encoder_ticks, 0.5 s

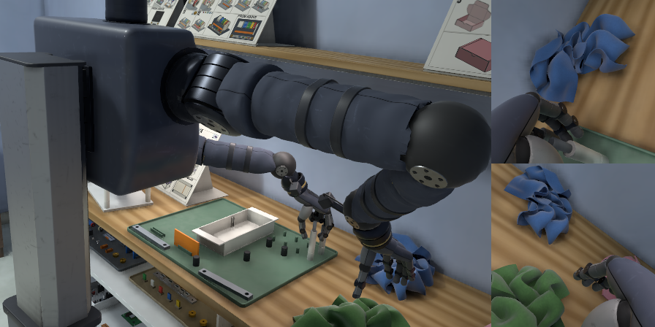R joints 54 95 -99 129 13 -42 87, 359 -403 152, 0 0 -100, 98 -19 0, 96, tips 15 -12 123, 21 106 124, 4 106 125, -13 107 122, -28 104 102. L joints 48 -1 -68 60 35 -49 13, 572 -130 82, 0 0 -100, -71 70 0, 30, tips 15 -24 124, 24 -69 125, 6 -70 125, -10 -40 66, -22 -39 59. Torso joints 831. Base. Camera -450 -694 653, 74 60 -31, 65 -76 8
2663,3127,925,3516,2196,1571,3043,96,15,-12,123,21,106,124,4,106,125,-13,107,122,-28,104,102,2592,2032,1279,2733,2444,1486,2201,30,15,-24,124,24,-69,125,6,-70,125,-10,-40,66,-22,-39,59,831,0,0,2048

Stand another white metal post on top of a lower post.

2663,3127,925,3516,2196,1571,3043,96,15,-12,123,21,106,124,4,106,125,-13,107,122,-28,104,102,2588,2030,1278,2727,2441,1493,2200,17,15,-33,124,24,-60,125,6,-61,125,-10,-40,66,-21,-38,59,831,0,0,2048
